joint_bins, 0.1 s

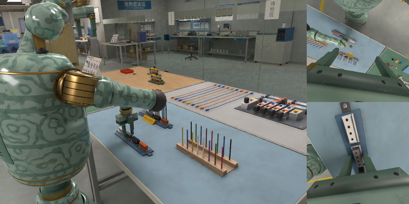R joints 75 15 -96 93 -141 96 -24, 422 -18 838, 1 0 -100, 97 -24 1, 34. L joints 152 25 -93 89 -93 141 -162, 333 103 1369, 0 0 -100, 0 100 0, 110. Torso joints 340. Base. Camera -286 -863 1405, 70 63 -34, 66 -75 -6

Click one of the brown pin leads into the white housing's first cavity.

129 134 136 134 125 139 139 78 128 128 128 128 128 128 129 255 128 128 128 128
